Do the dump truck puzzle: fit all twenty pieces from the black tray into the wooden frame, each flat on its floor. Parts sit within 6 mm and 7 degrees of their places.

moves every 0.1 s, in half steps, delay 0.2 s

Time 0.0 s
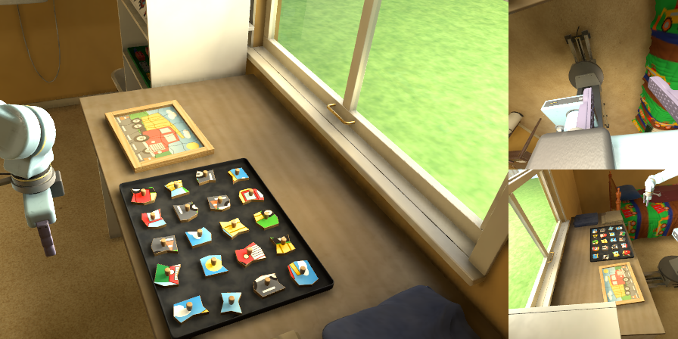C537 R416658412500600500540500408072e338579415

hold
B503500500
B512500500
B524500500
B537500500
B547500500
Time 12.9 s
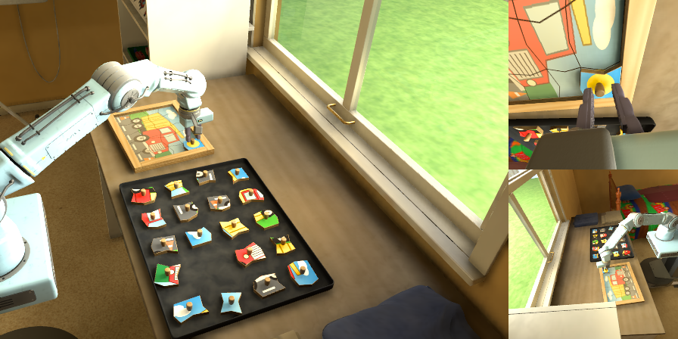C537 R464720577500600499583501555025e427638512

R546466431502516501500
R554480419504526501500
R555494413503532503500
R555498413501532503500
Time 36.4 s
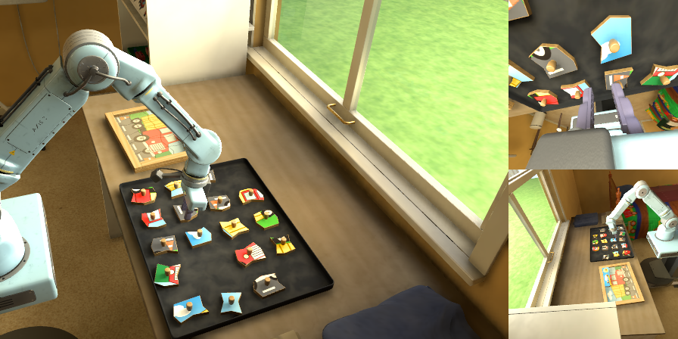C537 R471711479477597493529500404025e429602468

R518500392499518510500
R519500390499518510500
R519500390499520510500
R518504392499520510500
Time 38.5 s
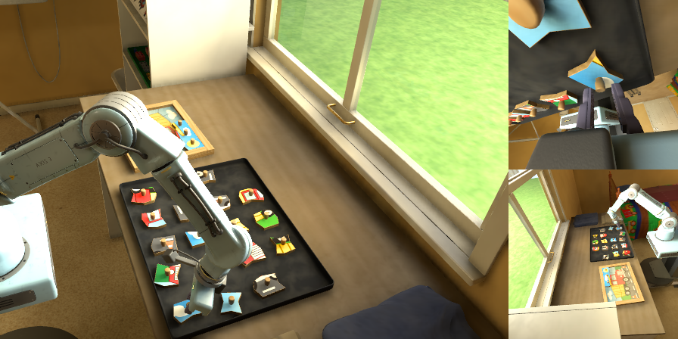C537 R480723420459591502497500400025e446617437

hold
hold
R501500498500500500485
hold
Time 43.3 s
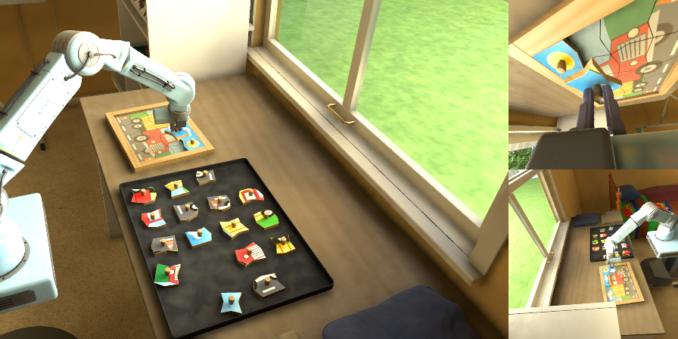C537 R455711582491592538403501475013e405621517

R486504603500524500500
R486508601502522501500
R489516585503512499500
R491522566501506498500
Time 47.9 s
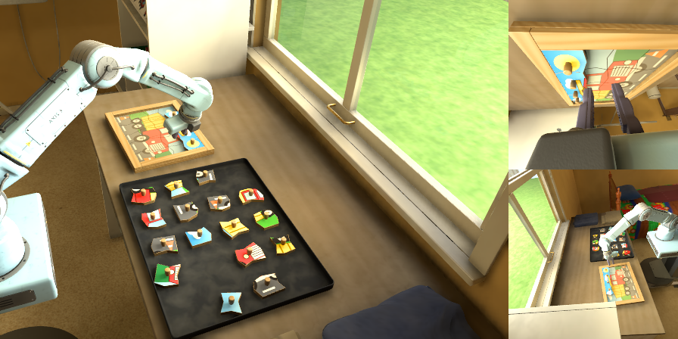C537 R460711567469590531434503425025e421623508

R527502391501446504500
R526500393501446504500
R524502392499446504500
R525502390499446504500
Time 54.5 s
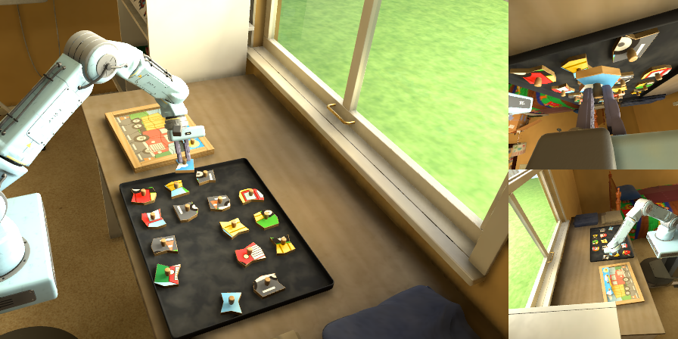C537 R463711538523585452590500543013e416617507

R474500605500432500500
R474500605500432500500
R474500605502432501500
R474500605502434501500
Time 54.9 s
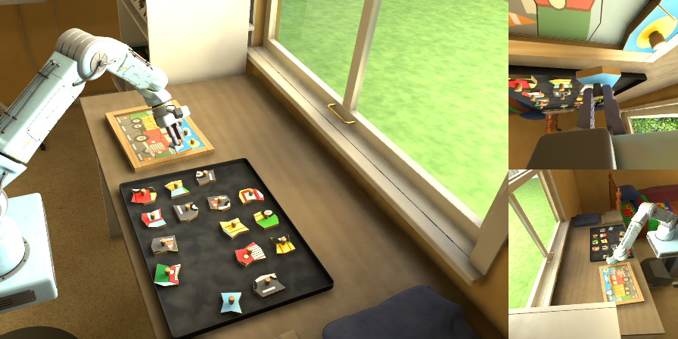C537 R457711561544585469557500582013e409620514

R474500605502434501500
R476500608500432500500
R476500608500432500500
R475500610502432501500
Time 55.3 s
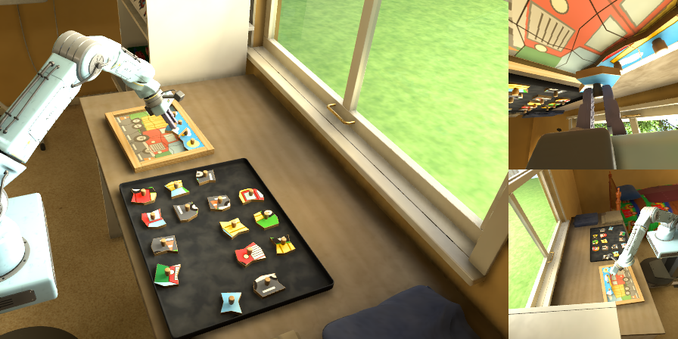C537 R451711584553585495509500600013e405624519

R475500610502432501500
R476504608502436501500
R474506605502442501500
R479514592502460501500
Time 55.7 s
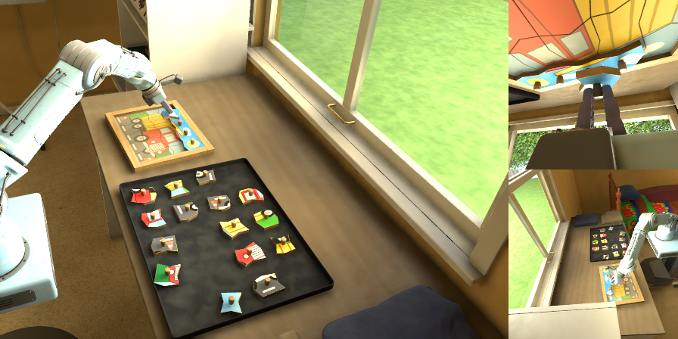C537 R445711608548585521459500591013e405633524

R483522572502482501500
R490528545500494500500
R496526518500498500500
R501516504
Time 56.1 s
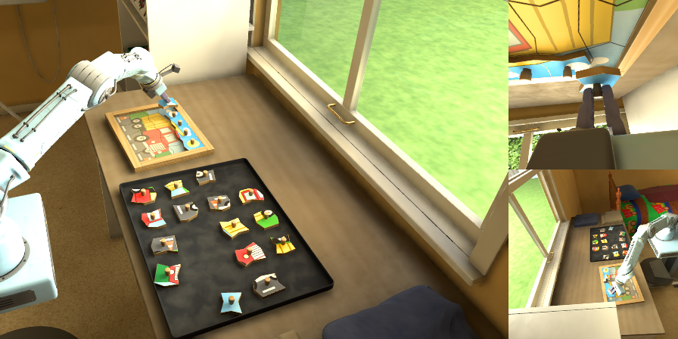C537 R440713628539585535433500575013e403651532

R501510503
hold
hold
hold
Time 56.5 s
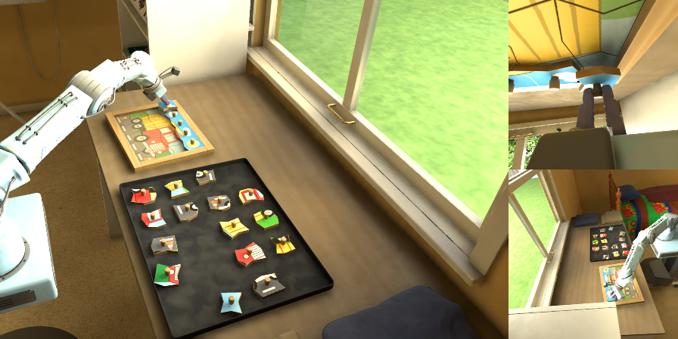C537 R439718630539585536433500574013e402657534

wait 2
R499502497
R497504497
R499508497500502500500
R501510498
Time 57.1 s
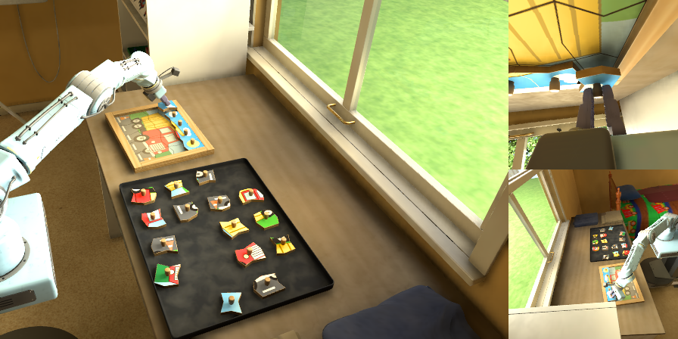C537 R439718630539585536433500574013e402657534

R500510500
R500510500
R502510501
R504510501
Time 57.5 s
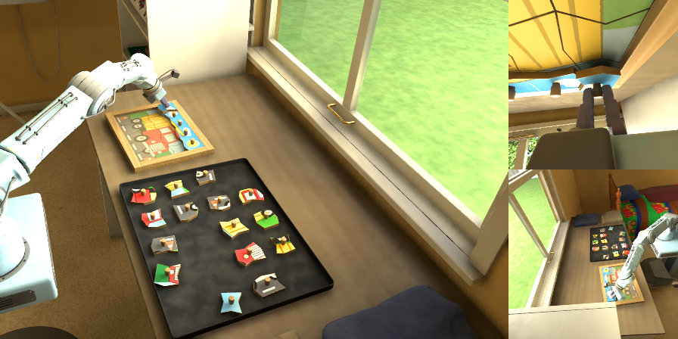C537 R439720630539585535433500575013e402657534

R504508501
R501508503
hold
hold
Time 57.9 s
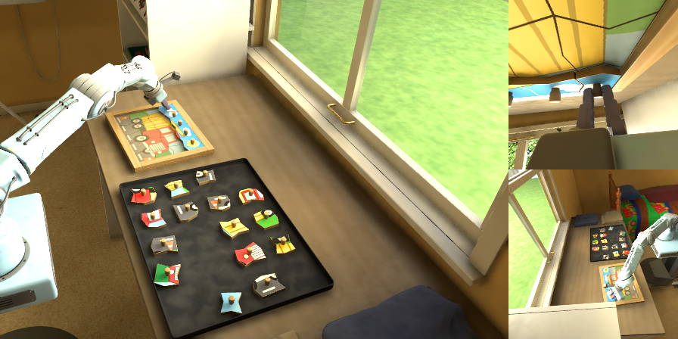C537 R440722630539585535433500575013e402659534

R500502500500500500512
hold
hold
hold
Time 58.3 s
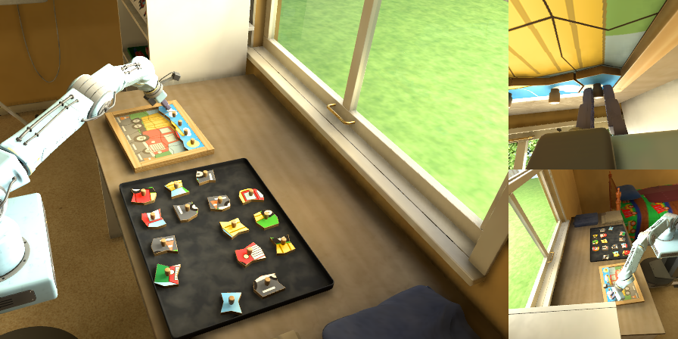C537 R439722630539585535433500575018e402660535

R500498500
R501494498
R503488497
R503476497
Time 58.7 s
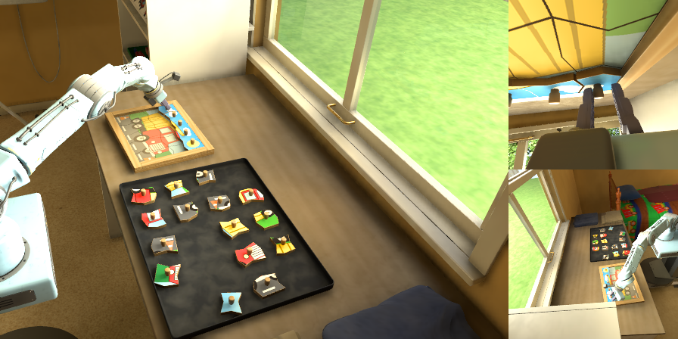C537 R439722630539585535433500575025e402660535

R502464494
R507460473500502500500
R517464447499506502500e538416460
R524472426497512503500
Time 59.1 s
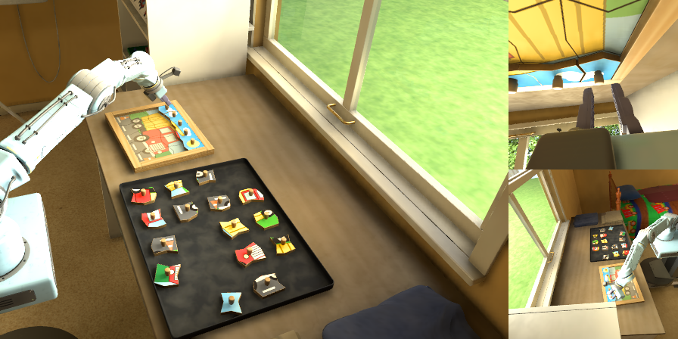C537 R440716629539585535433500575025e402655534

R528484408496520505500
R530494394496526507500
R534498389494530506500
R534500389493532508500
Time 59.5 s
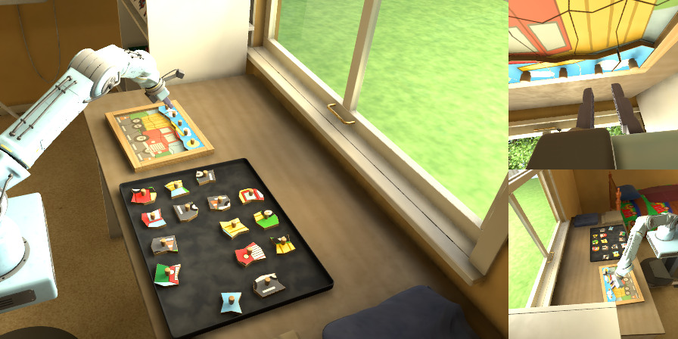C537 R445711611541586529443499582025e410637524

R534500387495532509500
R534500389497532510500
R531502390497532510500
R534502389495532509500e524462445
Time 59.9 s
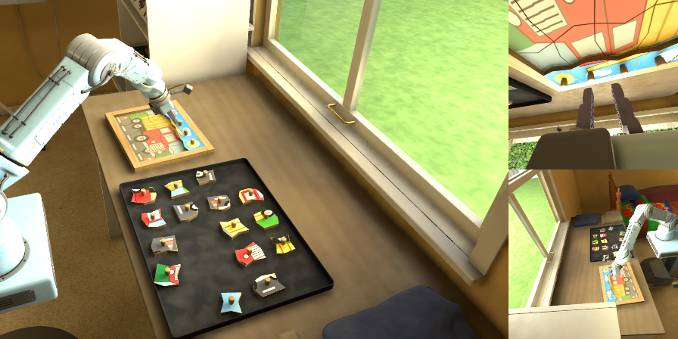C537 R453711587541590517463499593025e414622512

R533502391497530510500
R533502391497530510500
R533500391498530508500
R531500392499530508500
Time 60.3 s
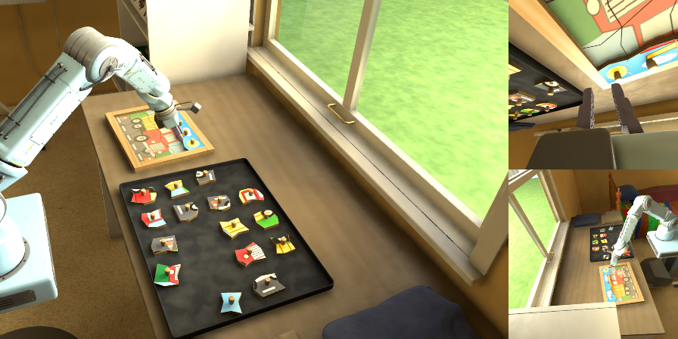C537 R460711563537593506486499599025e419613500

R533500391499530510500
R533500391499532510500
R533502393501532509500
R533500391501530509500
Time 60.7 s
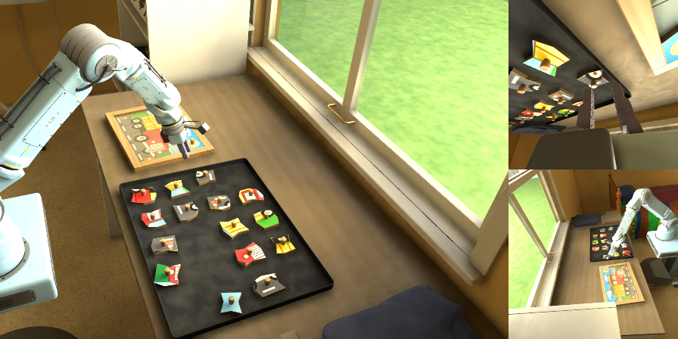C537 R467711539531595497509500600025e423607488

R533500391501530509500
R533500393501530509500
R531500392503530509500
R533500393504530508500
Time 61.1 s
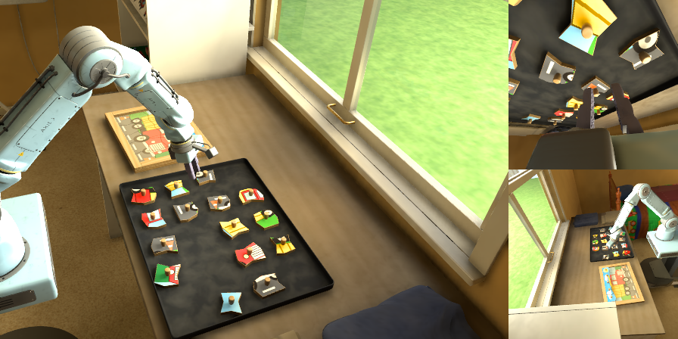C537 R474711515524597492532500595025e427603475

R532500395504530508500
R532500393504532508500
R533500391504532508500
R533500393504530508500
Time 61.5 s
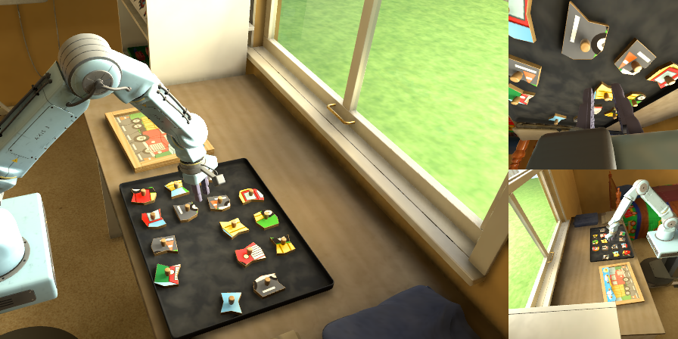C537 R481711491516598491553499585025e430601461

R532502395506530508500
R534502395506530506500
R534500395506530506500
R533500393506530506500
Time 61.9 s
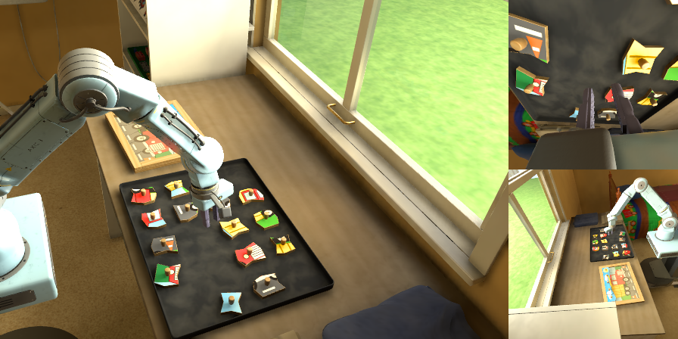C537 R488711468508599492571500570025e433601446

R532500395507530504500
R534500395507530504500
R534504395507528504500
R531514403506524502500
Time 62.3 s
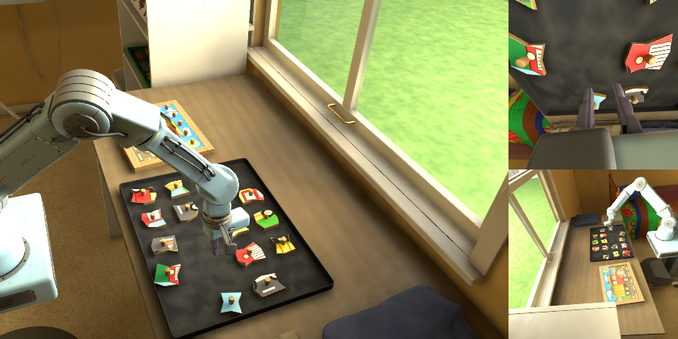C537 R495711444503600496585500552025e435604431

R526526418504516501500
R520534439
R513536466500502500500
R506528487
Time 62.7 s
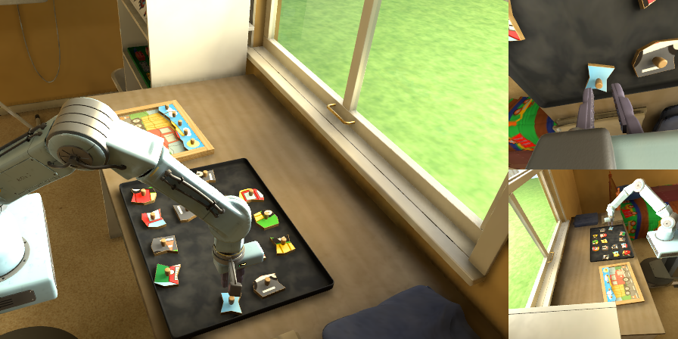C537 R501715425500600500592500538025e438610418

R500516500
hold
hold
hold
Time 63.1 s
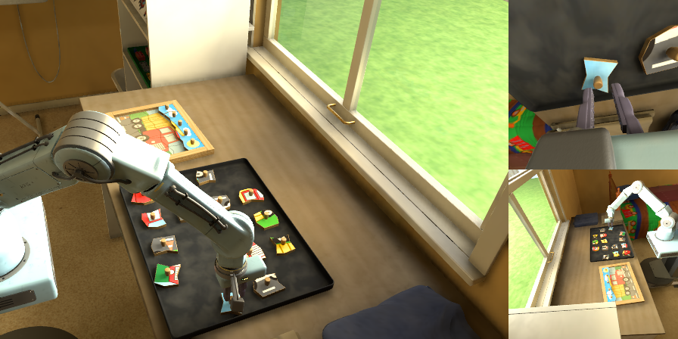C537 R502720422500600500593500538025e441615415

R497504503
R496510507
R496518507
R499524504
R502520501
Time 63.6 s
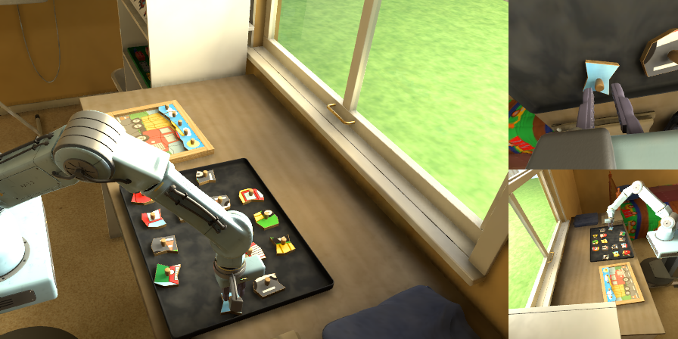C537 R502721422500600500593500538025e441615416

R504514499
hold
R502502501
hold
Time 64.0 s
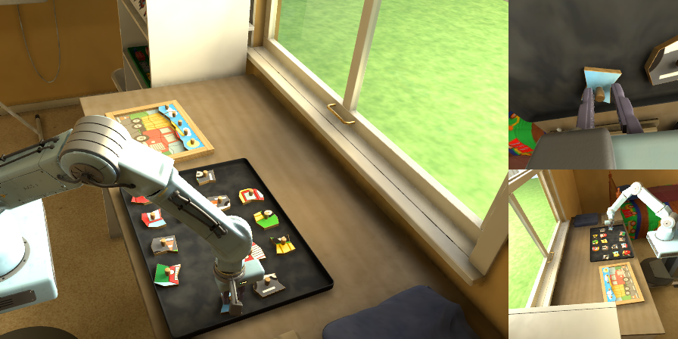C537 R502725423500600500593500538025e443617416

hold
hold
R500500500500500500485
hold
hold
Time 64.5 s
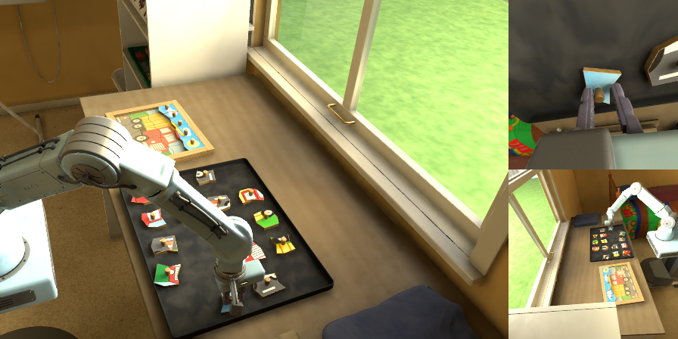C537 R502725423500600500593500538025e443617416

hold
hold
R500500500500500500497
R500500500500500500497
R500500500500500500506
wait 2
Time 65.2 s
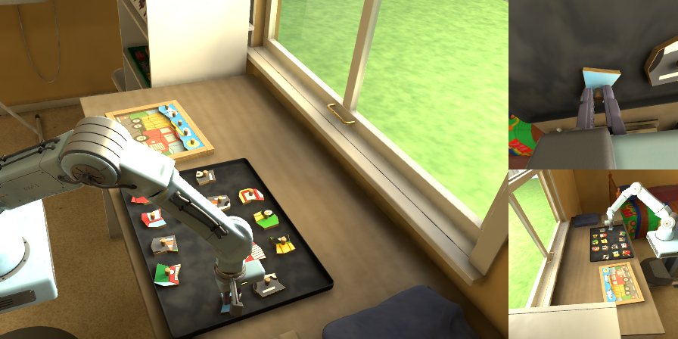C537 R502725423500600500593500538013e443617416

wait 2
R500482500
R499460504500502500500
R491442522500508500500
R483438545500516500500
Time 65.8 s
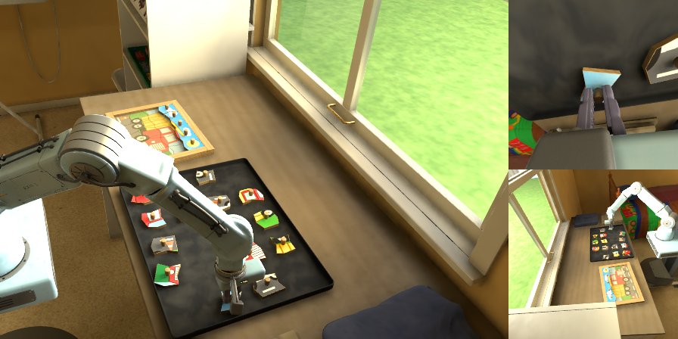C537 R502723423500600500593500538013e443617416

R476452574500532500500
R470474593499548502500
R467490603499556502500
R466496605500556500500
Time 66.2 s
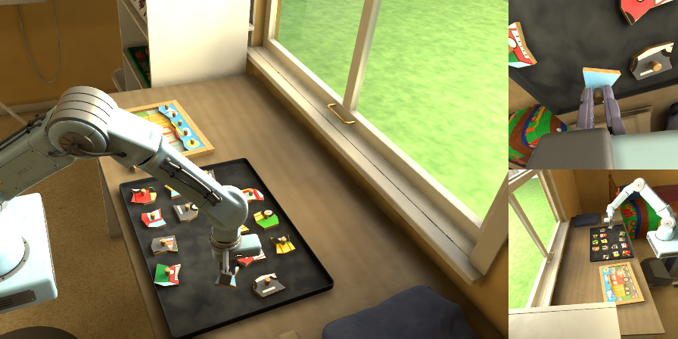C537 R498712435500600500598500520013e437608423

R466500605500556500500
R466500605500558500500
R467500603500558500500
R469498603500558500500
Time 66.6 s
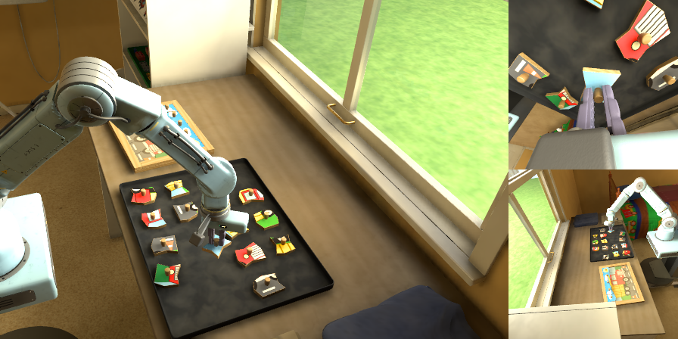C537 R491711458500600500597500477013e435602440

R468500605500558500500
R469500603500556500500
R468500605500558500500
R468500605499558502500
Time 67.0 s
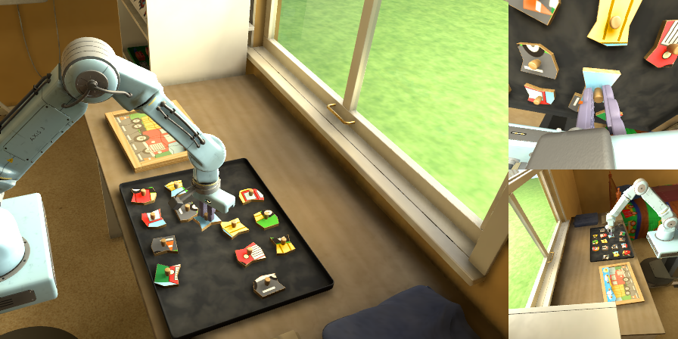C537 R484711481500600500579500438013e431601457

R469500603499558502500
R468500605500558500500
R470500606500558500500
R471500604500558500500
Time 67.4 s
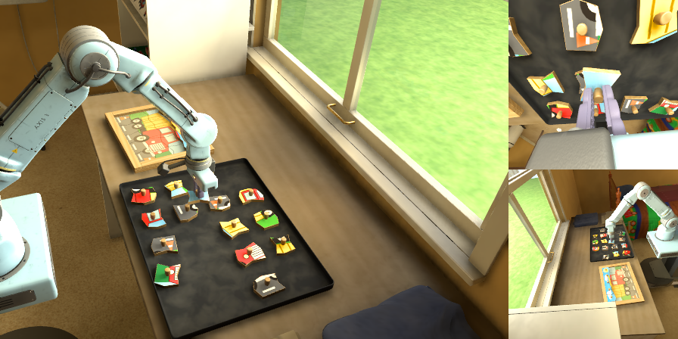C537 R477711504499600500545500411013e426602475

R470502606500560500500
R469500603502558501500
R468500605502560501500
R469500603500560500500
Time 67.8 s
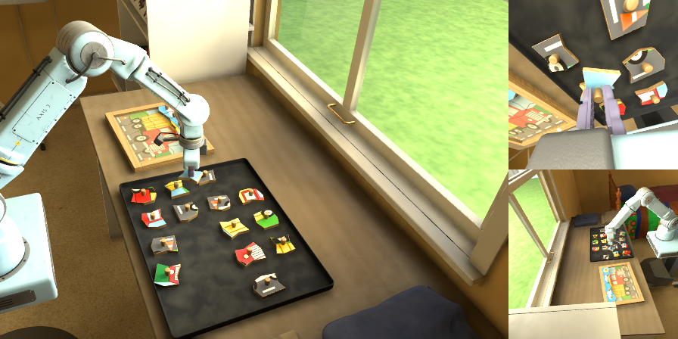C537 R470711527500600500502500400013e419606491

R468500605500560500500
R468500605500560500500
R469504601500556500500
R470510600500550500500
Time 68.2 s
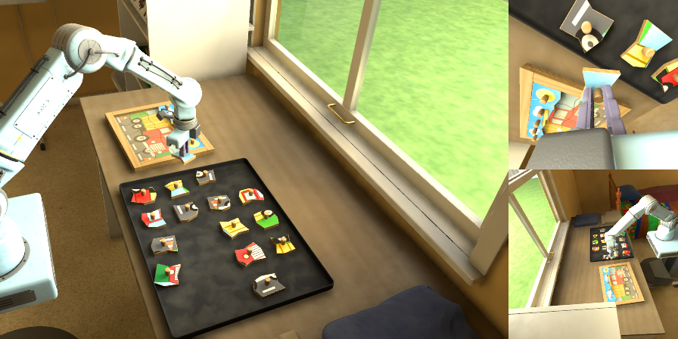C537 R463711550500600500458500409013e411612507

R474520586502534501500
R481528565502516501500
R488530538
R495528515
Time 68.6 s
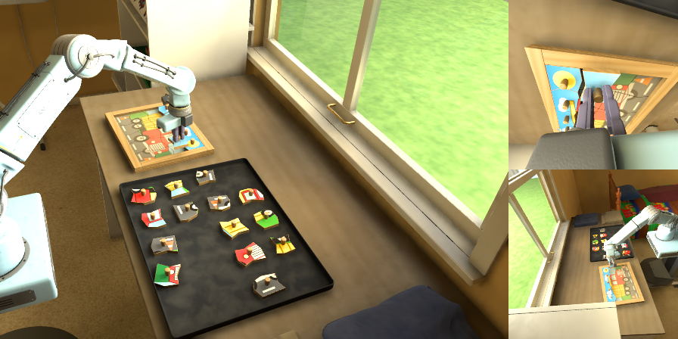C537 R457715571499600500431500427013e404626521

R499516502
R500508500
hold
hold
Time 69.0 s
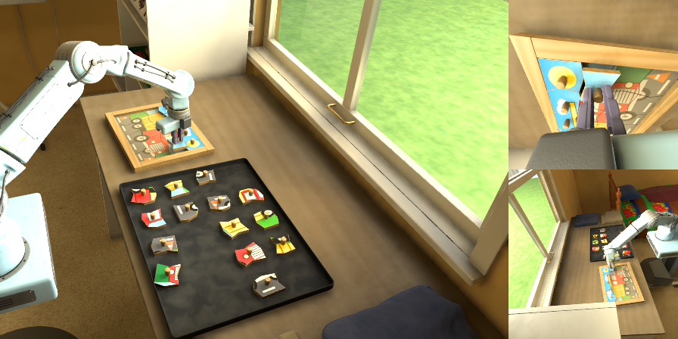C537 R456719574499600501431500427013e404629523

hold
R503502499499500497500
R503504499
R500506500
R500506500
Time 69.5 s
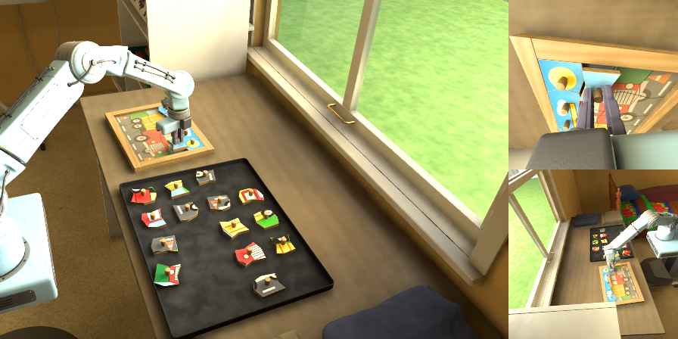C537 R456719573500600500431500427013e404629523

R500508500
R500510500
R502510501
R504508499
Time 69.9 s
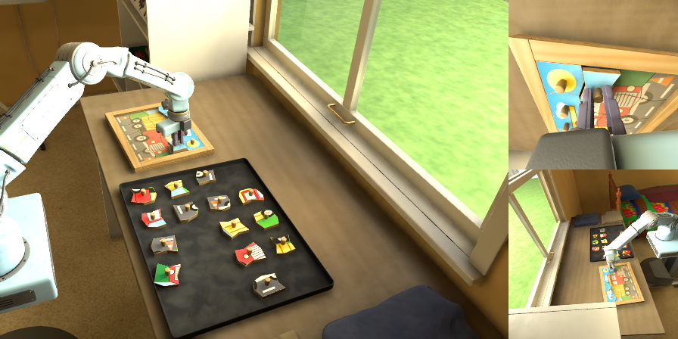C537 R456721573500600500431500427013e404630524

R506506500
R504506499
R503506499
hold
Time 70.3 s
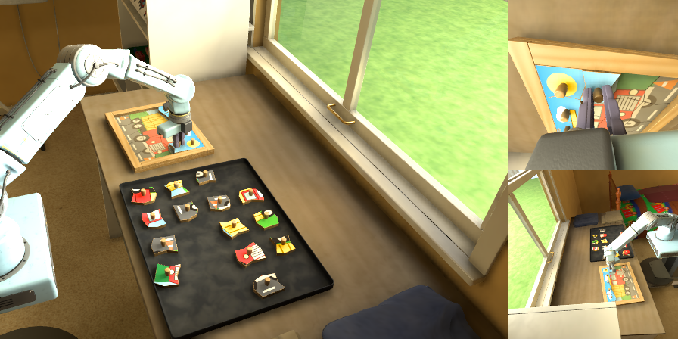C537 R457722573500600500431500427013e405631524

hold
R502500501498500499512
hold
hold
hold
